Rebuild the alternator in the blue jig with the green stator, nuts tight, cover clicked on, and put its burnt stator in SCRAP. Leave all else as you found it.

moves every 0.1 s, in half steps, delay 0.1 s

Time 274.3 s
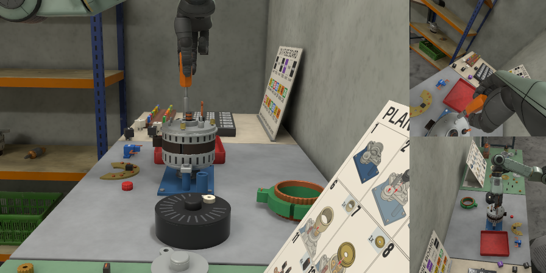C514 R490515480500600500499500600034t519530648i531583650m508583650r487548579e413480448

hold
hold
hold
R500500500500506500500
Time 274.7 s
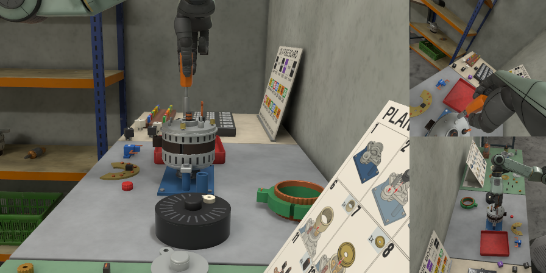C514 R490515480500600500499500600034t519530648i531583650m508583650r487548579e413480448

R500500500500532500500
R500500500500560500500
R498500500500574500500
R498498502500578500500
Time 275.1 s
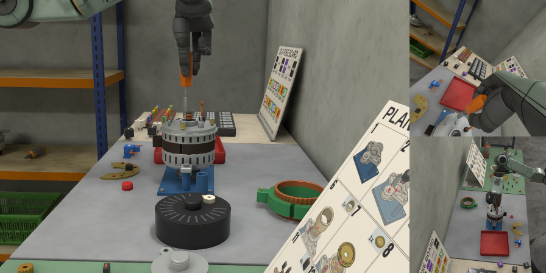C514 R491515480500600500522500597034t519530648i531583650m508583650r487548579e407484447

R498500502500580498500
R500500502498580498500
R500500500498576500500
R500500500500572500500
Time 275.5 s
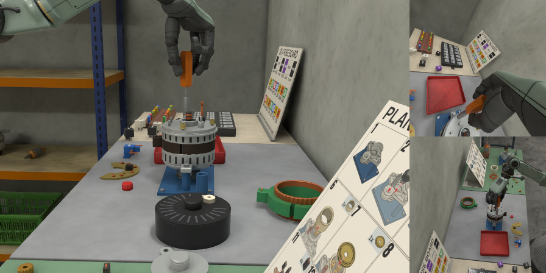C514 R490515480500600500574500567034t519530648i531583650m508583650r487548579e393491449

R500500502500572498500
R500500502498572498500
R500500502498572500500
R500500502498572500500
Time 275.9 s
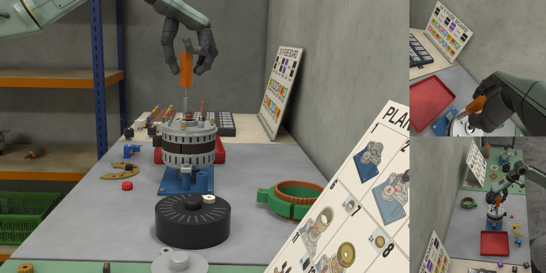C514 R490515480500600501598500518034t519530648i531583650m508583650r487548579e385494453

R502500500498572500500
R502502500498574502500
R500502502498576502500
R500500502498578502500
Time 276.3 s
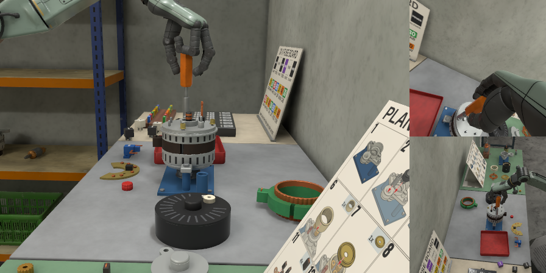C514 R490515479500600501593500463034t519530648i531583650m508583650r487548579e387493458

R500500502500578502500t500502500i500497500m500498500
R502500502500578502500t500505500i500494500m500494500
R500500502498568502500t500508500i500491500m500491500
R500498502498540502500t500505500i500495500m500495500
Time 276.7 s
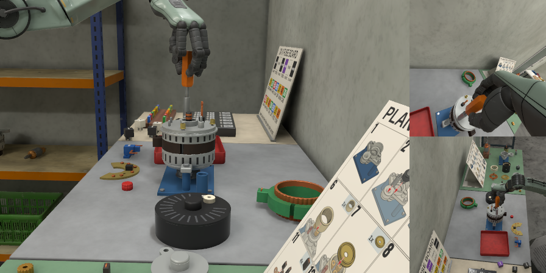C514 R490515480501600501556500417029t520532648i531580650m508580650r487548579e397487467

R500498500500502502500t500498500i499500500m500496500
R498500500500456502500t501506499i499496499m500498499r500500499
R498500500500426500500t502517495i498491497m500494497r500500497
R498500498500418500500t503526492i498487496m500491496r500500496
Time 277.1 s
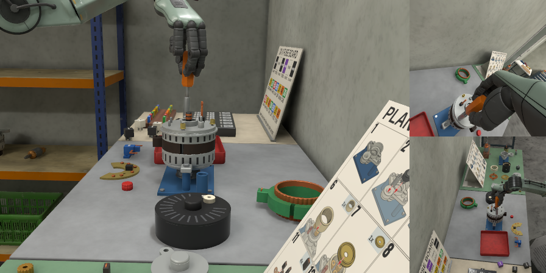C514 R491515480500600500554500416023t519533649i531577650m508574650r487548579e398487467

R500500498500418500500m500491496r500500496
R500498500500420498500t503524492i498486496m500490496r500500497
R500498500500422498500r500500497
R500500500500426500500r500501497
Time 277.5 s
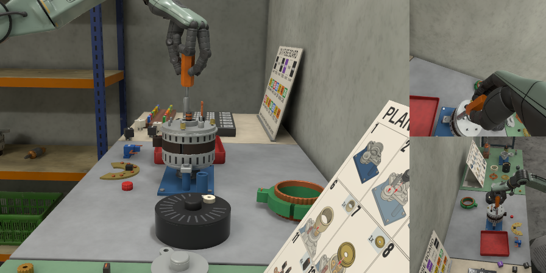C514 R490515480500600500592500462020t519536648i531576650m508574649r487549574e387492459

R500500500502426500500
R498498500502426500500r500501497
R500498498500428500500
R500500498500428498500m499490496r500501497
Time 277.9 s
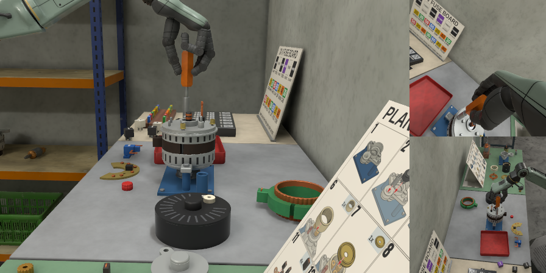C514 R490515480499600500599501517020t519536648i531576650m508574649r487550571e385494453

R500500500502428500500
R500498500502426500500
R500498498500424500500r500501499
R500498498500420500500
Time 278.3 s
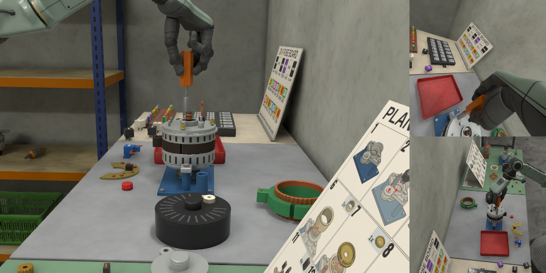C514 R490515480500600500575500566019t518536648i531576650m508573649r487551568e392492450

R502498500500418502500
R502498498500418502500
R500498498500416502500
R500498498500424500500
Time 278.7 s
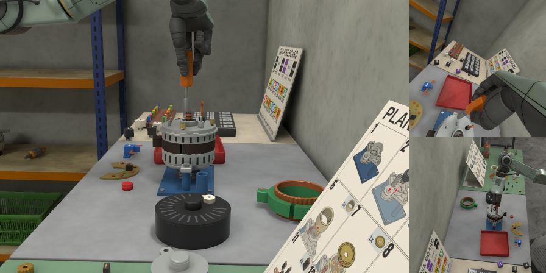C514 R490515480500600500524500597019t518536648i531576650m508573649r487551567e406485448

R500498500500454500500
hold
hold
R500498498500500500500t504516496i498490497m500494498
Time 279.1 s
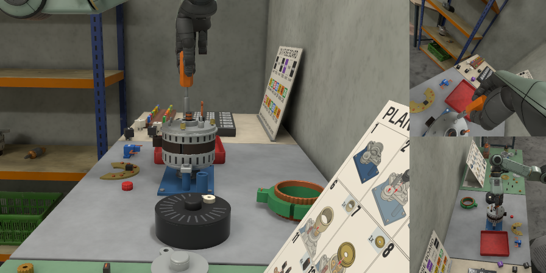C514 R490515480500600500489500599019t518536648i531576650m508573649r487551567e415479448

hold
R500496500
R500490500t503517495
R500480498
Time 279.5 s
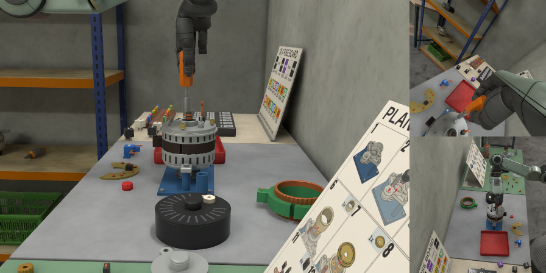C514 R490515480500600500489500599020t519536649i531576650m508573649r487551567e416479448

R502472488500504500500
R507468475500510500500
R513466452500520500500
R518468428500526500500t503518495i499489497
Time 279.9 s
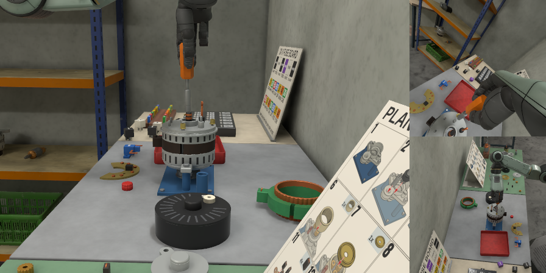C514 R491510477500600500492500600020t519536648i531576650m508573649r487551567e417478447

R522484408500530500500t503521494i499488497m500492497
R525504401500534500500t504523492i498486496m500491496
R524532409500536502500t504524492
R519556422498536500500i497486495
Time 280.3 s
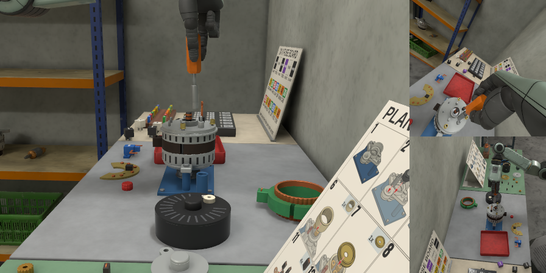C514 R496506458500600501515499599020t519536648i532576650m508573649r487551567e416478438

R516578440498534500500
R511588455498532500500
R509584465498528500500
R505570473498522498500
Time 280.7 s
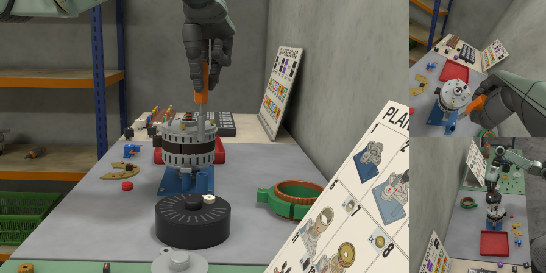C514 R499522444499600501540500592019t519537648i531576650m508573649r487551567e410481433

R503546482498514498500
R502528490498508498500
R501512496
R500502500500502500500
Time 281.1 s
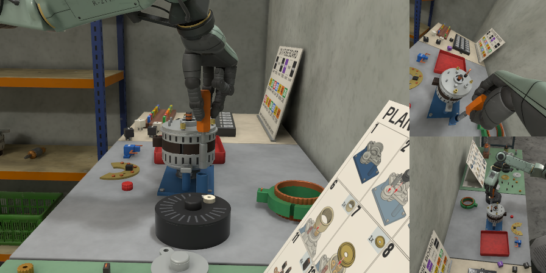C514 R501533439500600500551500586019t519537648i531576650m508573649r487551567e407483433

hold
hold
hold
hold
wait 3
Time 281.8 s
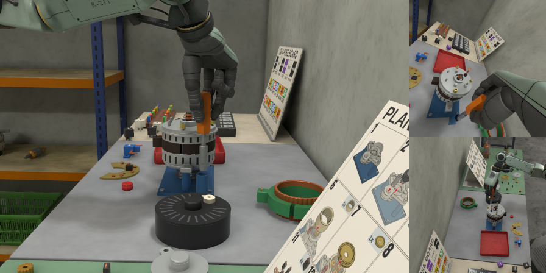C514 R501533439500600500552500585019t519537648i531576650m508573649r487551567e407483433

R498504502
R497506504
R497508506
R499506506
R499504504t506524492
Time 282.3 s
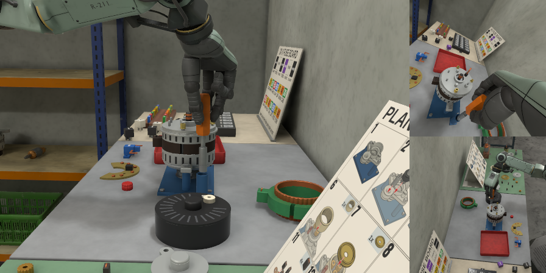C514 R500535440500600500552500585019t519537648i531576650m508573649r487551567e406484433

hold
hold
hold
hold
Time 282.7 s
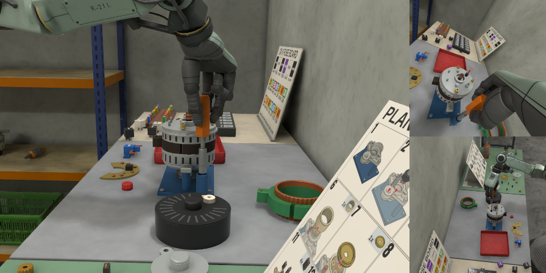C514 R500535440500600500552500585019t520537648i531576650m508573649r487551567e406484433

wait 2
R498502500
R498506500
R500510500
R500510500
R500508500
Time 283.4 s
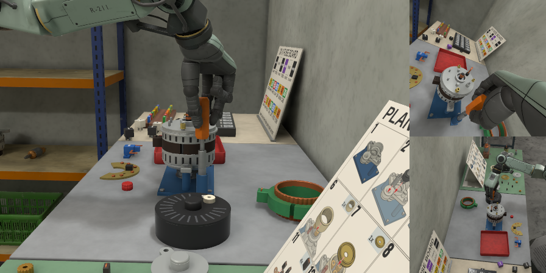C514 R500537440500600500552500585019t520537648i531576650m508573649r487551567e406484433

R500506500
hold
hold
hold
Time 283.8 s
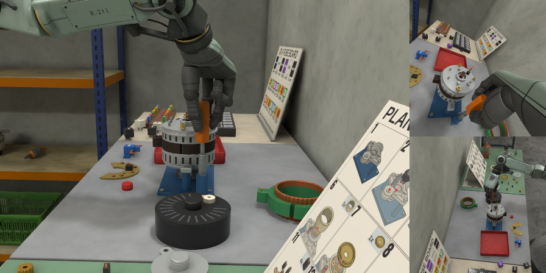C514 R500538440500600500552500585019t520537648i531576650m508573649r487551567e406484433

R498512502
R498524502
R500534500
R500536500
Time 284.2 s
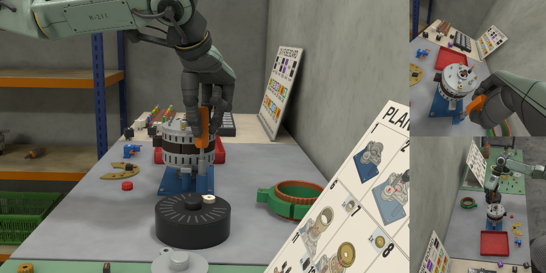C514 R500542440500600500552500585019t520537648i531576650m508573649r487551567e406484433

R500530500
R498522502
R500514502
hold
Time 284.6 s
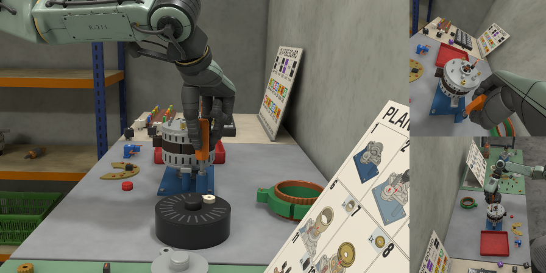C514 R500547440500600500552500585019t520536648i531576650m508573649r487551567e406484433

hold
hold
R500500500
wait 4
Rt504524492m499492497
hold
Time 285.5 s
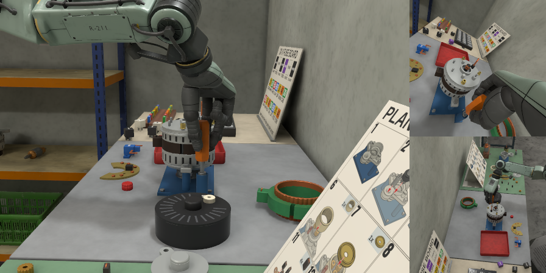C514 R500548440500600500552500585019t520536648i531576650m508573649r487551567e406484433

hold
Rt503517495i499490497m500494498
Rt501505499i500497499m500498499
Rt501500500i500501500m500501500
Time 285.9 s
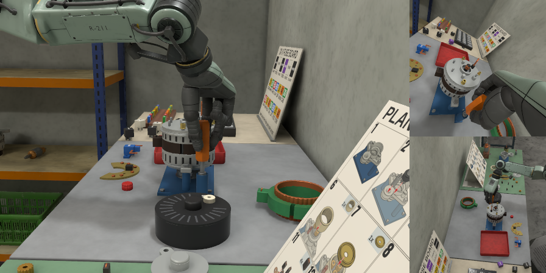C514 R500548440500600500552500585020t519536648i532576650m508573649r487551567e406484433

Rt500499500
Ri499501500m500501500
Rt500499500
Rt501497500i500503500m500503500
Rt501493500i500506500m500509500r500498504
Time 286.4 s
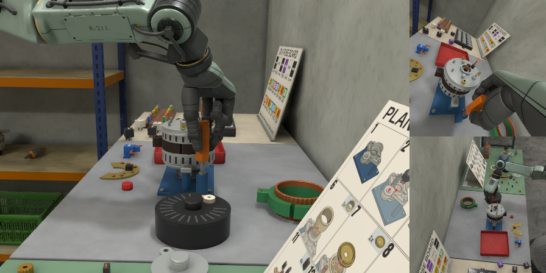C514 R500548440500600500552500585024t519534649i531579650m507575650r487551567e406484433

Rt501492500i500507500m501511500r500499506
Rt500495500m501507500r500499506
Rr500499507
Rr500499506
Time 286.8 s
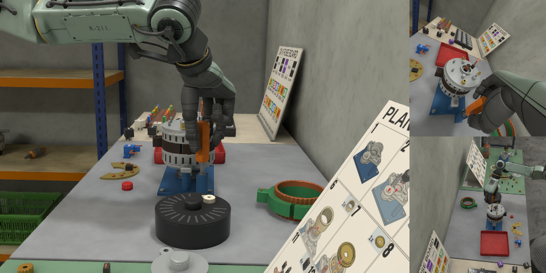C514 R500548440500600500552500585040t520526649i531585650m508586650r487550573e406484433

R500498500r500499504
R500490502
R498476502r500500501
R498456502t500501500r500500501
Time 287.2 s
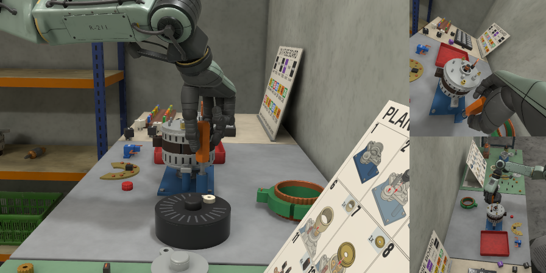C514 R500547440500600500552500585041t520526649i531586650m508586650r487549579e406484433

R500442500
R500444500
R501454504
R505462515
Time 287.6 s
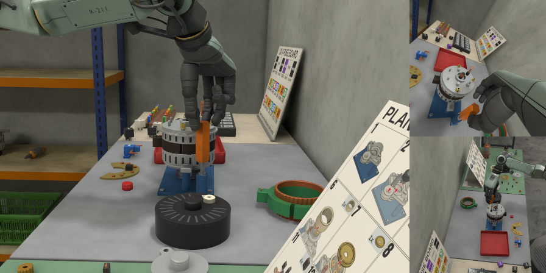C514 R500536440500600500552500585040t520527649i531586650m508586650r487549580e406484433

R508468524
R508478522
R506486513
R503494507
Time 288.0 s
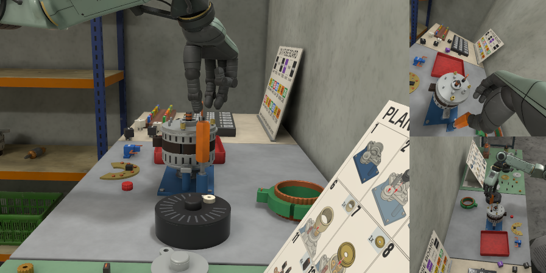C514 R501529444500600500552500585040t520527649i531586650m508586650r487549580e407483435

hold
hold
hold
Rt500495501i499507501m499494497
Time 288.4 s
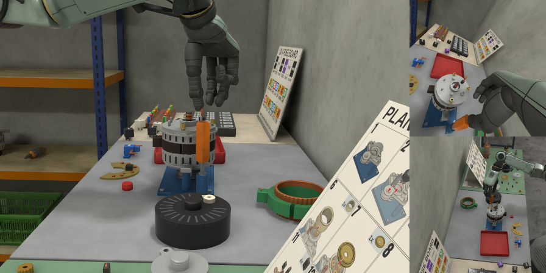C514 R502528445500600500552500585040t520527649i531586650m508586650r487549580e407483435

Rt500482502i496520502m498479483
Rt500471501i495530500m499468459
Rt500471499i491526498m500478455
Rt500478497i493518496m501491463
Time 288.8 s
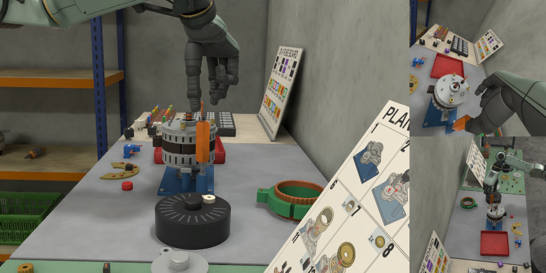C514 R502528445500600500552500585056t520509651i527607652m506562628r487549580e407483435

Ri495508497m501497484
Rm501498492
Rm500500496
hold
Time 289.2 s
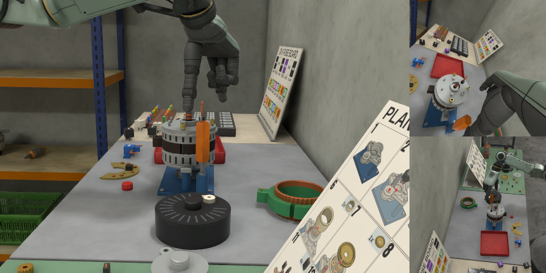C514 R502528445500600500552500585081t519488648i520624648m508552592r487549580e407483435

hold
R504506513500494500500t500505501i500494502
R510514531502486498500t500509501i500489502
R521526551504476499500t500511501i500487501
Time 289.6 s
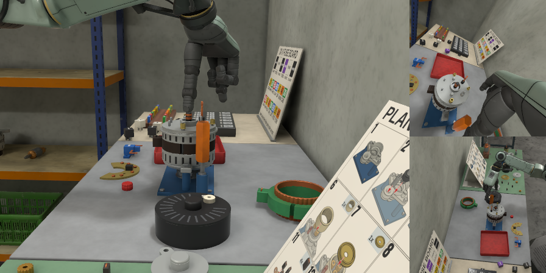C514 R502529446500600500550500586080t520488648i520623649m507552589r487549580e408483435

R526534564504468499500t500510500i500488500
R528534568505466497500t500510500i500490500
R525530562505470497500t500510500i500490497
R516532546504478499500t499515499i500490491
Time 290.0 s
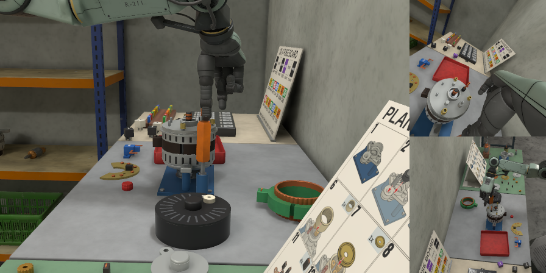C514 R507534459501600503530497595064t521497648i520606650m507552589r487549580e418476438

R513516527504486499500t500511494i501490486
R506504511t501510486i502491484
Rt502510482i502492490
R496498499500500498500t501508487i501491496
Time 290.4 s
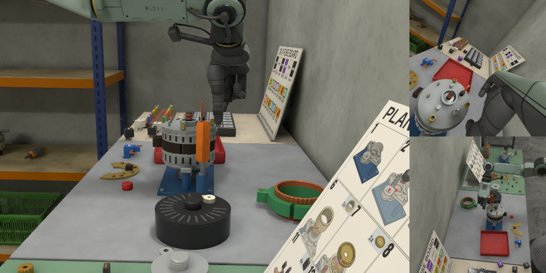C514 R510539466500600505519495598036t521516642i521591635m507552589r487549580e424471440

R498500500t501508493i501491499
Rt500509498i501490500
Rt500508500i500495500
Rt500506500i500495500
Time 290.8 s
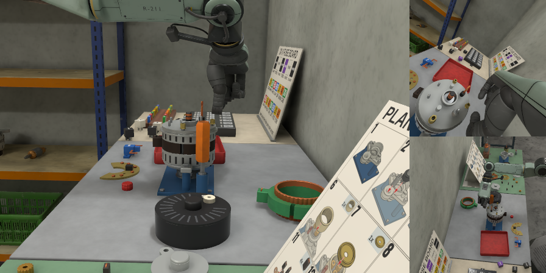C514 R510539466501600505519495598020t522528629i523580631m507552589r487549580e424472440

Rt500507500i500497500
Rt500498499i500497499
Rt500502498i501493497m500500498r500500497
Rt500499500i500499500m500500501r500499500
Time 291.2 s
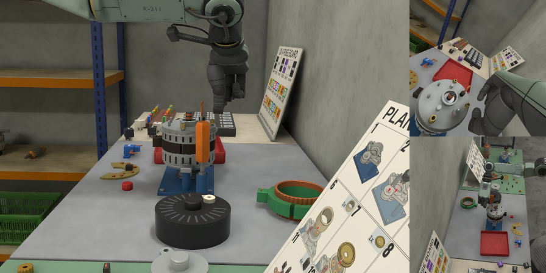C514 R510539466501600505519495598010t522535629i524575631m507552589r487549580e424472440

Rt500503501i499502501m500500501r500500501
Rt501501500i500501500r500500501
Rt501506498i501494497m500500497r500501497
Rt500501500i500501500m501500500r500501500
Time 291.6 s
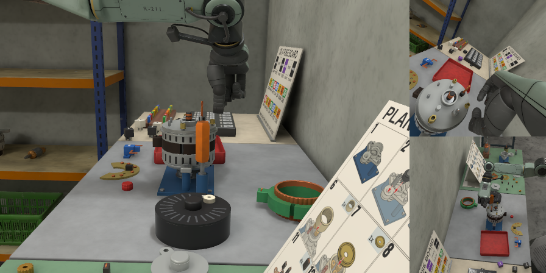C514 R510539466501600505519495598009t522536629i524574630m508552590r487548580e424472440

Rt500501501m500500501r500500501
hold
hold
hold
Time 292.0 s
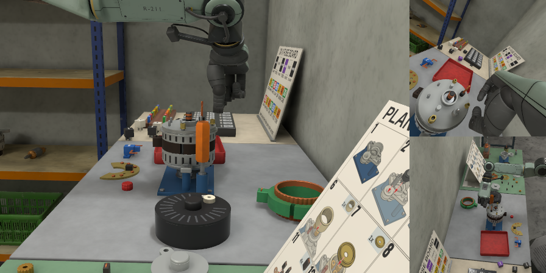C514 R510539466501600505519495598007t523538629i524575630m508552589r487549579e424472440

hold
hold
hold
hold
R494508501
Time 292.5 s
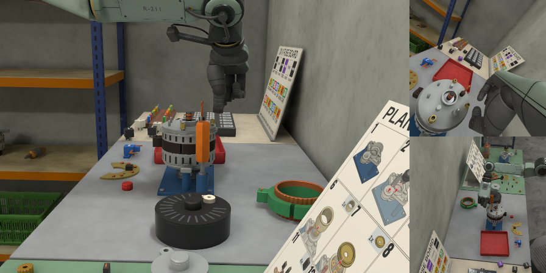C514 R510539466501600505519495598007t523538629i524575630m508552590r487549580e424472440

R487518502
R485524503
R487524504
R489520502
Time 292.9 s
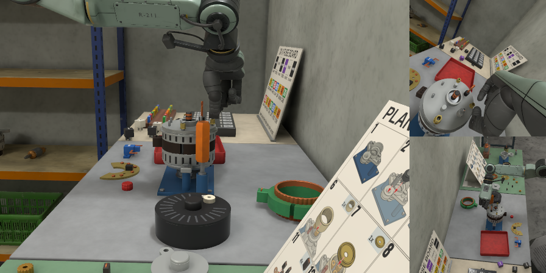C514 R507543466501600505519495598007t523538629i524575630m508552590r487549580e422473440

R496514501
R498510500
R500508500
hold
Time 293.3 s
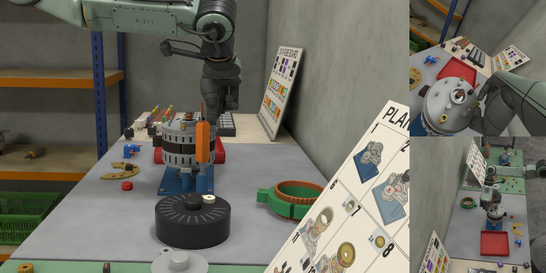C514 R506546467501600505519495598007t523538629i524575630m508552590r487549580e421474440

hold
R500500500t500502500i500499500
Rt499505500i500496500
hold
Rt500503500i501495500
